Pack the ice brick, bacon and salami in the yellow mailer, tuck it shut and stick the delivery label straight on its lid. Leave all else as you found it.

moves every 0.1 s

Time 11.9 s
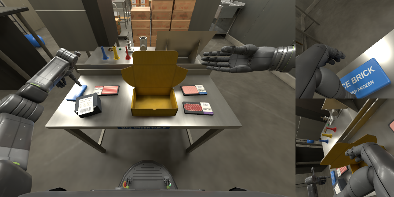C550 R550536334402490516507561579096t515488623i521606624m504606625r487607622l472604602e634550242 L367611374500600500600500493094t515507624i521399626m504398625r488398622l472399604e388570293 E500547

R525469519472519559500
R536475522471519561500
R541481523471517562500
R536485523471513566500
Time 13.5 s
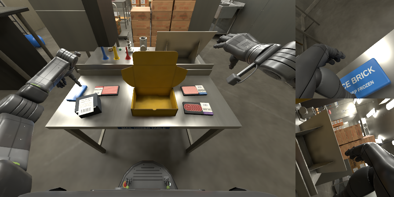C550 R580555358529571565454451574096t515488623i521606624m504606625r487607622l472604602e631554256 L367611374500600500600500493094t515507624i521399626m504398625r488398622l472399604e388570293 E500547

R520524478476515520500
R518519475478513517500
R514515474479512515500
R510513474481510513500e500501496
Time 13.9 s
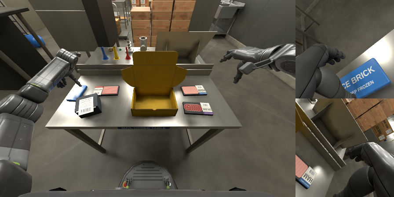C550 R587565347518593532481471594096t515488623i521606624m504606625r487607622l472604602e632553253 L367611374500600500600500493094t515507624i521399626m504398625r488398622l472399604e388570294 E500547

R506510476483508512500
R505508477485507510500
R503504480488506508500
R502503482490504506500
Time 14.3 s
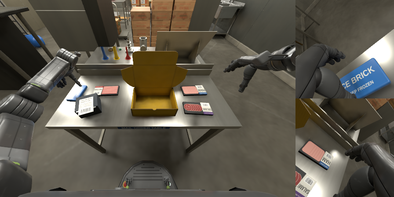C550 R589569337506599510495490599096t515488623i521606624m504606625r487607622l472604602e632553250 L367611374500600500600500493094t515507624i521399626m504398625r488398622l472399604e388570293 E500547

R501502485491503505500
R500501489493502504500
R500500493496502503500
hold
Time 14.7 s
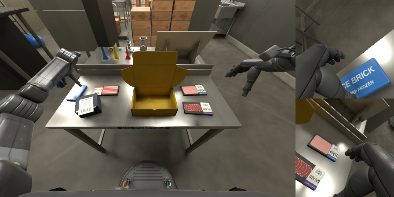C550 R589570332500600500498500600096t515488623i521606624m504606625r487607622l472604602e633552250 L367611374500600500600500493094t515507624i521399626m504398625r488398622l472399604e388570294 E500547

hold
R495510502 L499511496
R489523505 L499523494
R484536508500501499500 L499530494
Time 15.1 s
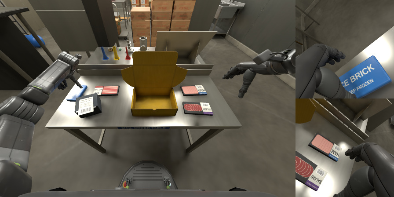C550 R587575334500600500499500600096t515488623i521606624m504606625r487607622l472604602e632553250 L367616373500600499600500493094t515507624i521399626m504398625r488398622l472399604e387572292 E500547

R481543510500502499500 L500528497
R478548512500503500500 L500527498e501508498
R478548512501503500500 L500522499
R479547511501503500500 L500513499
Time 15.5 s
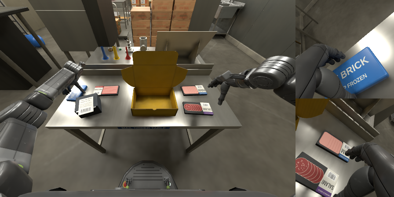C550 R578594338500600500503500600096t515488623i521606624m504606625r487607622l472604602e631558256 L367627372500600500600500493094t515507624i521399626m504398625r488398622l472399604e388576291 E500547

R480545510 L500504499
R486538507
R494529502500501500500
R498516500
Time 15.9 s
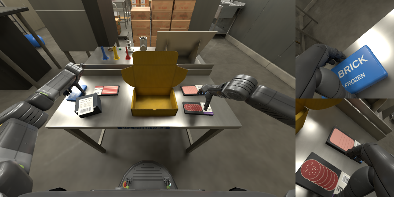C550 R573610341500600500504500600096t515488623i521606624m504606625r487607622l472604602e628565261 L367629372500600500600500493094t515507624i521399626m504398625r488398622l472399604e388576291 E500547

R500505499
hold
hold
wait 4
Lt500496500i500504500m500505500r500505500l500504502
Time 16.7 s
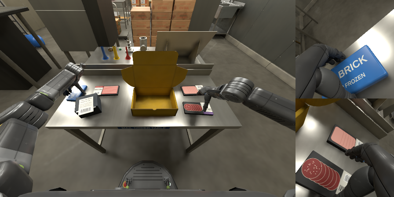C550 R573612342500600500505500600096t515488623i521606624m504606625r487607622l472604602e628565261 L367628372500600500600500493094t515507624i521399626m504398625r488398622l472399604e388576291 E500547

hold
Lt500496500i500503500m500505500r500505500
Lt500496500i500503500m500505500r500505500l500502501
Lt500496500i500503500m500505500r500505500l500502501
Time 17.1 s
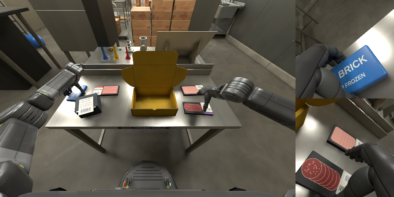C550 R573612342500600500505500600096t515488623i521606624m504606625r487607622l472604602e628565261 L367628372500600500600500493083t515502625i521403626m504405625r488404622l472403606e388576291 E500547

Lt500496500i500503500m500505500r500505500l501503501
Lt500497500i500503500m500505500r500505500l501504502
Lt500497500i500503500m500505500r500505500
Lt500502500m500505500r500505500l500504502
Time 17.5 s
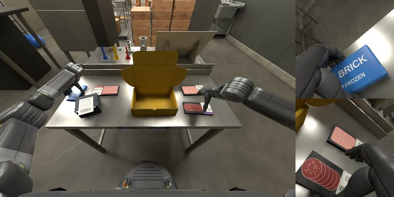C550 R573612342500600500505500600096t515488623i521606624m504606625r487607622l472604602e628565261 L367628372500600500600500493074t515499625i521408626m504410625r488411621l473407608e388576291 E500547

Li500503500m499500500r500505500l500509501
Lm500499500r500499500l500507501
Li500503500r500498500l500505500
Li500503500l500504500
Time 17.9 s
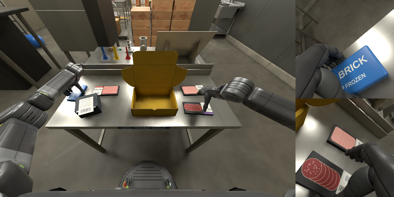C550 R573612342500600500505500600096t515488623i521606624m504606625r487607622l472604602e628565261 L367628372500600500600500493075t515501625i521411626m504411625r488412622l473416609e388576291 E500547

Lt500501500l500505500
Li500503500l500505500
Li500503500l500499500
hold
Lt499499500i500498500l500495500
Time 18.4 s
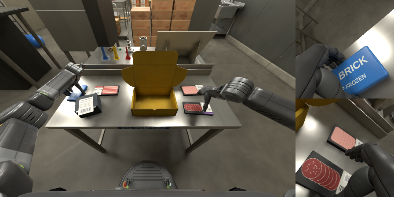C550 R573612342500600500505500600096t515488623i521606624m504606625r487607622l472604602e628565261 L367628372500600500600500493076t516503625i521414626m504410625r488411622l473417609e388576291 E500547

Lt500492501i500501500m500502500r500501500
Lt500486501i500505500m500504500r500502500
Lt500483501i500508500m500505500l500501500
Lt500486501i500509500r500502500
Lt500486500i500510499m500504499r500502500
Ll500501500
Lr500502500
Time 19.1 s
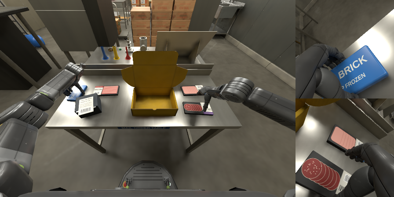C550 R573612342500600500505500600096t515488623i521606624m504606625r487607622l472604602e628565261 L367629372500600500600500493070t515499625i521414625m504413625r488413621l473416609e388576291 E500547

Lr500502500
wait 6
L501491499
L501479499
R501498499 L508465500
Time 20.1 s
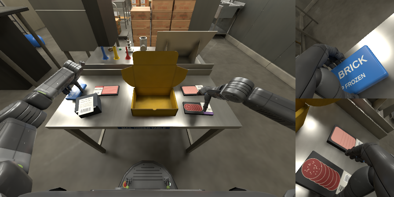C551 R573612341500600500505500600096t515488623i521606624m504606625r487607622l472604602e628565261 L368624372500600500600500493070t515499625i521414625m504413625r488414621l473416609e388575291 E500547

L521457499
L535457499500503500500
L546464498500509500500
L552472495500514500500e499494501
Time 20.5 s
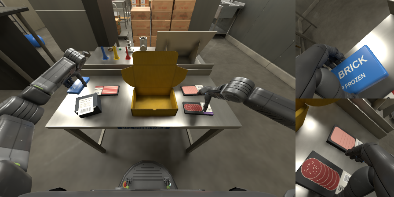C550 R573612342500600500505500600096t515488623i521606624m504606625r487607622l472604602e628565261 L383608372499600500599501485070t515499625i521414625m504413625r488414621l473416609e387571292 E500547

L554478492500517499500
L552484488500519499500
L551490485499520499500
L548494482499520500500
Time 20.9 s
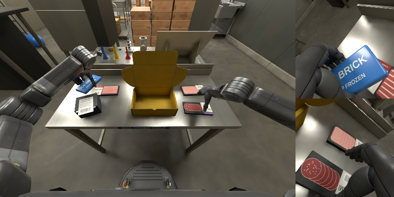C550 R573611341500600500505500600096t515488623i521606624m504606625r487607622l472604602e628565261 L404602368500600500591500459070t515499625i521414625m504413625r488414621l473416609e387571292 E500547

L547497481500520500500e498503497
L545499480500520499500e498503497
L543500480500520499500e499504498
L541501481499520500500e501505500
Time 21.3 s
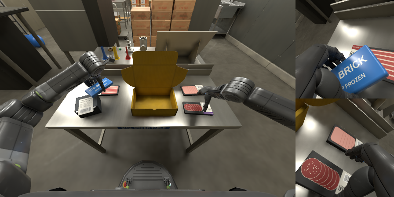C550 R573612342500600500505500600096t515488623i521606624m504606625r487607622l472604602e628565261 L423603360499600500576501435070t515499625i521414625m504413625r488414621l473416609e386573291 E500547

L542502481499520500500e503505501
L543502481500520499500e506505503
L542502482500520499500e507505504
L543501483500520500500e510504507
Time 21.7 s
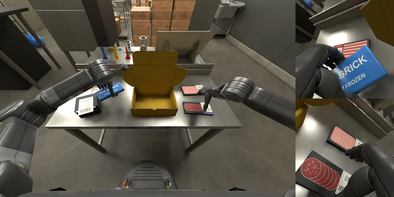C550 R573612342500600500505500600096t515488623i521606624m504606625r487607622l472604602e628565261 L441604353500600500554500416070t515499625i521414625m504413625r488414621l473416609e388575292 E500547

L544500485500519500500e513503510
L547499487500520499500e517503512
L549499489499520499500e521503514
L552497491500519500500e526502516
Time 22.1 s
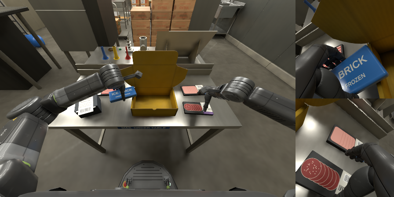C550 R573611342500600500505500600096t515488623i521606624m504606625r487607622l472604602e628565261 L461604349500600500529500404070t515499625i521414625m504413625r488414621l473416609e395576297 E500547

L554496492500519500500e530501518
L557496494500518499500e534500519
R499499499 L558495496500516499500e538499519
L557494498500512500500e543497518
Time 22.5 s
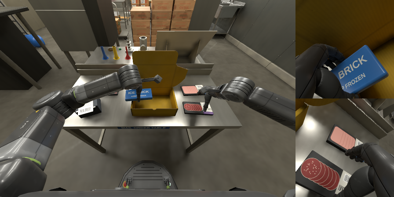C551 R573611342500600500505500600096t515488623i521606624m504606625r487607622l472604602e628565261 L485603347500600500504500400070t515499625i521414625m504413625r488414621l473416609e409576305 E500547

L555495499500506500500e548496516
L549497499e544494514
L537502499e531490510
L521504500e518490506
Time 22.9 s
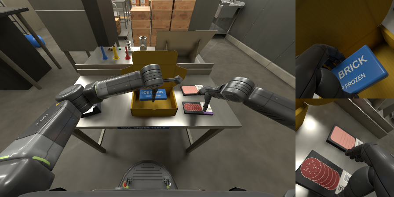C551 R572612341500600500505500600096t515488623i521606624m504606625r487607622l472604602e627565261 L503603347499600500501500400070t515499625i521414625m504413625r488414621l473416609e426574311 E500547

L508501499e507494502
hold
Lt501486501i499509500m500503500r500502500
L499499499
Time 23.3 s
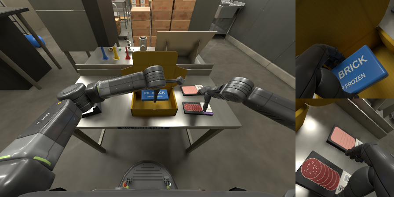C550 R572612342500600500505500600096t515488623i521606624m504606625r487607622l472604602e628565261 L504604348500600500501500400071t515499625i521414625m504413625r488414622l473416609e428572311 E500547

L499501500
L499511500
L499522499
L499532499
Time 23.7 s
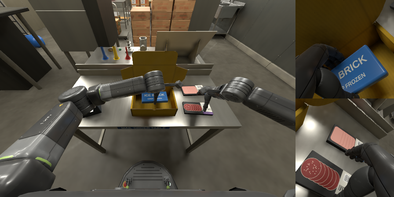C550 R572612342500600500505500600096t515488623i521606624m504606625r487607622l472604602e628565261 L504611348500600500501500400071t516499625i520413625m504413625r487414622l473416609e427575311 E500547

L499535499
L499533499
L499528499e498512496
L498522499e499508497
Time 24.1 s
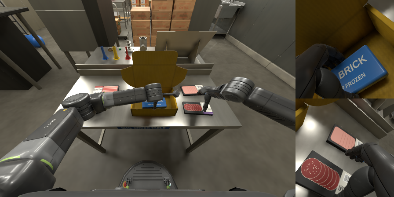C550 R572612342500600500505500600096t515488623i521606624m504606625r487607622l472604602e628565261 L504623348500600500501500400071t516499625i520413625m504413625r487414622l473416609e427582308 E500547

L498515499e499506497
L499507499
hold
Lt499486500i500510500
hold
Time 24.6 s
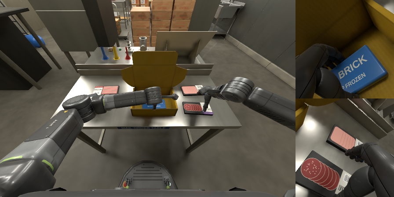C550 R572612342500600500505500600096t515488623i521606624m504606625r487607622l472604602e628565261 L504628348500600500501500400071t516499625i520413625m504413625r487414622l473416609e426584307 E500547

hold
L499499499t500493501i500505500m500502500r500501500
Lt501500500i500499500m500499500r500500501
Lt500501500r500499500l500499500
Lt500501500i500498500m500498500r500498500l500498500
Lt500502500i500498500m500497500r500497499l500497500
Lt500502500i500497500m500497500r500497500l500497500
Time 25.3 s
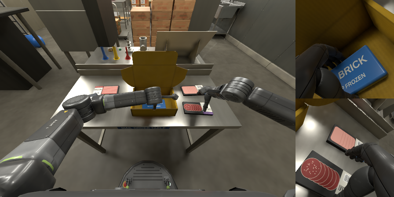C550 R572612342500600500505500600096t515488623i521606624m504606625r487607622l472604602e628565262 L504628348500600500501500400076t515502625i521411625m504411625r487411621l472413609e426584307 E500547

Lt500508499i500488500m500488500r500488500l500489497
Lt500509499i500490501m500486501r500488500l500485494
Lm500488500r500490500
Lt500501500i500496499m500492499r500494500
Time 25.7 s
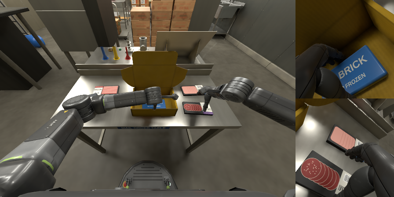C550 R572612342500600500505500600096t515488623i521606624m504606625r487607622l472604602e628565262 L504628348500600500501500400096t515511623i521400626m504397625r487398622l472399604e426584307 E500547

Lr500497500
Lm501500500
Lm500502501
hold
L500492499
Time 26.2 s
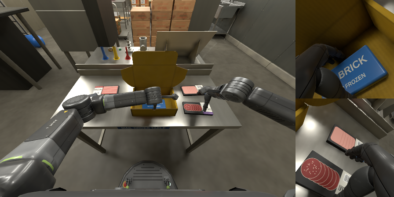C550 R572612342500600500505500600096t515488623i521606624m504606625r487607622l472604602e628565261 L504628348500600500501500400096t516510624i521397625m504395625r487396622l472398603e426584307 E500547

L499480499
L498465498
L496453497
L487450493e491476507
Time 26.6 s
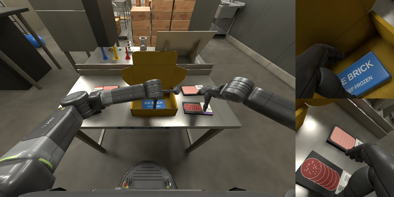C550 R572612342500600500505500600096t515488623i521606624m504606625r487607622l472604602e628565261 L504615347500600500502500400096t516510624i521397625m504396626r487396622l472398603e426579309 E500547

L475457486e479479503
L462468480e467486496
L453481478e459494489
L447490480500499500500e452498484
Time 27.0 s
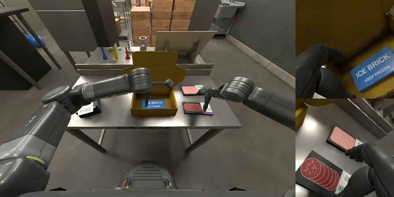C550 R572612342500600500505500600096t515488623i521606624m504606625r487607622l472604602e628565261 L490602340500600500501500400096t516510624i521397625m504396626r487396622l472398603e413573308 E500547

L445498484e450500478
L444501494e449500473
L445503505499499500500e451498470
L447504515e457496470
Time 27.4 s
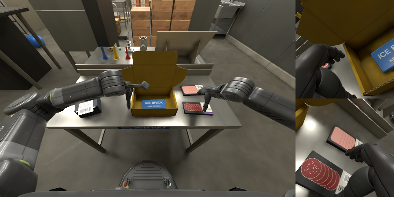C550 R573611342500600500505500600096t515488623i521606624m504606625r487607622l472604602e628565261 L468602338500600500503500400096t516510624i521397625m504396626r487396622l472398603e393572297 E500547

L450504524500499500500
L453504531
L456504536500499500500
L458503538
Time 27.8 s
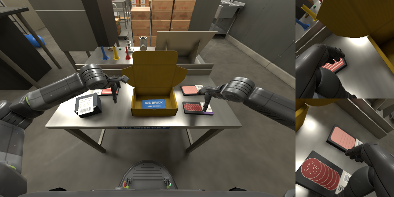C550 R573611342500600500505500600096t515488623i521606624m504606625r487607622l472604602e628565261 L448603350500600500504500400096t516510624i521397625m504396626r487396622l472398603e381571287 E500547

L459503539
L460502540501499500500
L461501540501498500500
L461502540e501495503
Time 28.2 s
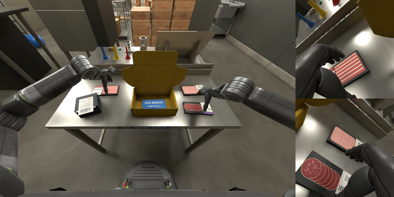C550 R573611342500600500505500600096t515488623i521606624m504606625r487607622l472604602e628565261 L431605366500600499505499400096t516510624i521397625m504396626r487396622l472398603e379570285 E500547

L463503539
L469508532
L481515520
L490516509
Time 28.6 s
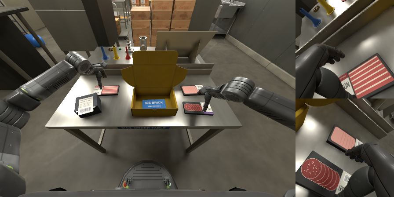C551 R573611342500600500505500600096t515488623i521606624m504606625r487607622l472604602e628565261 L419609379500600499506499400096t516510624i521397625m504396626r487396622l472398603e381569286 E500547

L497508502
L500501499
hold
hold
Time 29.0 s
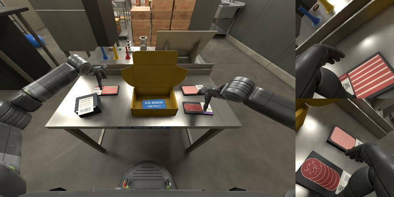C551 R573611342500600500505500600096t515488623i521606624m504606625r487607622l472604602e628565261 L418611380500600500506500400096t516510624i521397625m504396626r487396622l472398603e381570287 E500547

L500511499t500503499i500498499m500497499r500497500l500498499
L501523499
L500530499m500498500
L500529499
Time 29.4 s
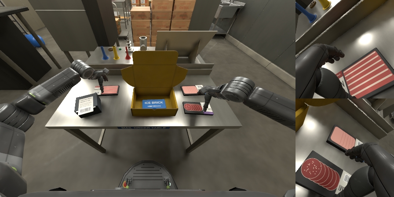C551 R573611342500600500505500600096t515488623i521606624m504606625r487607622l472604602e628565261 L418619380500600500506500400096t516512623i521395624m504394625r487393622l472396602e382574286 E500547

L500527499
L500522499
L500513499
hold
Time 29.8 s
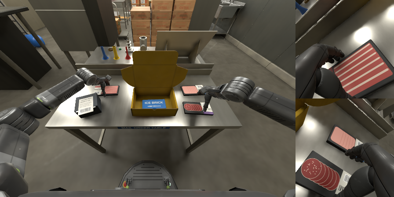C551 R573611342500600500505500600096t515488623i521606624m504606625r487607622l472604602e628565261 L418628380500600500506500400096t516513623i521395624m504394625r487393622l472396602e383578285 E500547

hold
hold
Lt499494501i500502501m500501500r500501500
Lt499490502i500510502m500505500r500505500l500503502
Lt500495501
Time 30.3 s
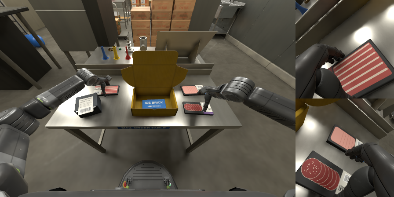C550 R573611342500600500505500600096t515488623i521606624m504606625r487607622l472604602e628565261 L418628380500600500506500400096t515509624i521398625m503394625r487395622l472396603e383578285 E500547

Lm501505500r500505500
Li500500501m500506500r500505500l500503501
Li500499500r500505500l500503502
Lm500506501r500505500l500502501
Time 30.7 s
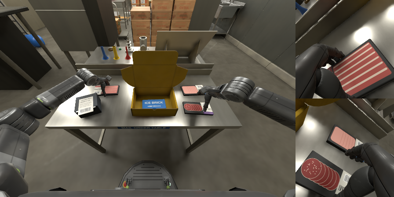C551 R573611342500600500505500600096t515488623i521606624m504606625r487607622l472604602e628565261 L418628380500600500506500400095t515509623i521399626m504400625r487401622l472401605e383578285 E500547

Lm500506501r500499500l500499500
Li500499500l500501500
Ll500502501
Lt499491502i500504501m500501500r500501500l500504502
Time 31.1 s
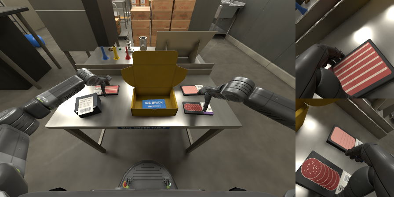C551 R573611342500600500505500600096t515488623i521606624m504606625r487607622l472604602e628565261 L418628380500600501506501400094t516509623i521399625m504401625r487400622l473404606e382578285 E500547

Lt500485502i500508501m500503500
Lt500479503i500510502m500505501r500502500
Lm500507501r500503500
Li500510502
Lt500483502
Lr501504501
hold
L499499499
L499491499
L499478499e497488502
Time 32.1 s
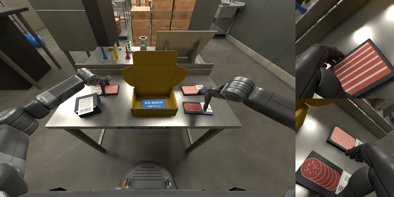C551 R573611342500600500505500600096t515488623i521606624m504606625r487607622l472604602e628565261 L418628380500600500506500400091t516506624i521400625m504401625r488401622l472405607e382577285 E500547

L502462494
L506452485t499482502r500502500
L513453473
L519461464
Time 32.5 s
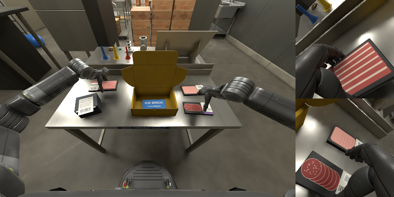C551 R573611341500600500505500600096t515488623i521606624m504606625r487607622l472604602e628565261 L421611374500600500506500400091t516506624i521400625m504401626r488401622l472405607e379571283 E500547

L527474460500501500500
L534484459
L540492461499501500500e501499502
L544497464499501500500e508501509
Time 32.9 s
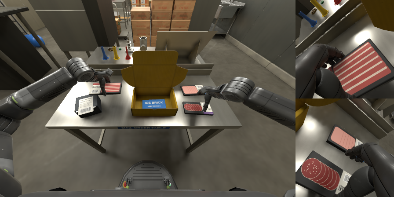C550 R573611342500600500505500600096t515488623i521606624m504606625r487607622l472604602e628565261 L434604358500600501505501400091t516506624i521400625m504401626r487401621l472405607e377569282 E500547

L549500468e515504516
L551500474500501500500
L553499480
L554498486499502500500
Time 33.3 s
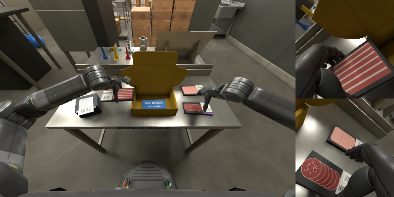C550 R573612342500600500505500600096t515488623i521606624m504606625r487607622l472604602e628565262 L455605348500600501504501400091t516506624i521401625m504401626r487401621l472405607e385572290 E500547

L556497491
L556497494e545502531
L556496497500501499500e548500529
L555494500e550499525
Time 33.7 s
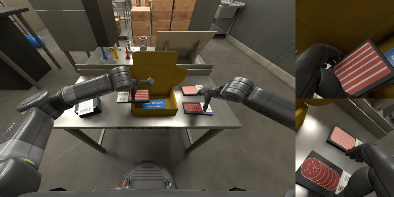C550 R573612342500600500505500600096t515488623i521606624m504606625r487607622l472604602e628565261 L478604345500600500502500400091t516506624i521400625m504401626r487401621l472405607e403574303 E500547

L555494502m501506500r500503501e552498522
L553494503e553495518
L544499502
L532503501
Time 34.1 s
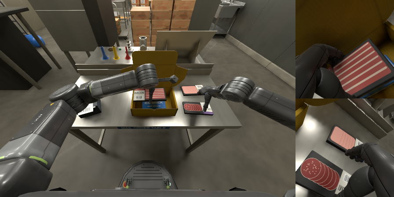C551 R572611341500600500505500600096t515488623i521606624m504606625r487607622l472604602e628565261 L500603347500600499502499400091t516506624i521401625m504401625r487401622l472405607e423572311 E500547

L516505501
L505502500
hold
hold
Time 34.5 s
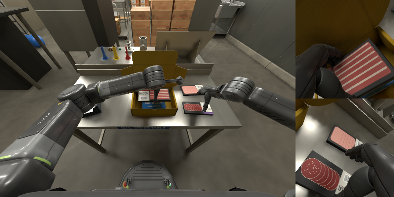C551 R572611341500600500505500600096t515488623i521606624m504606625r487607622l472604602e628565261 L504604348500600499502499400091t516506624i521401625m504401625r487401622l472405607e428573311 E500547

hold
R499511500 L500508498500500503500
R498523501 L501518497500500506500
R498530500 L501526498
